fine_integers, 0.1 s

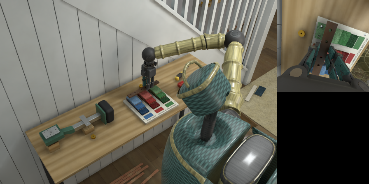R 655 -346 103, -1 0 -100, -99 16 1, 27. Camera -238 686 1289, 51 -53 -68, -72 -69 1
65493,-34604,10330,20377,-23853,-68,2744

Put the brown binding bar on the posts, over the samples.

65504,-34768,10385,20361,-23862,-78,1752
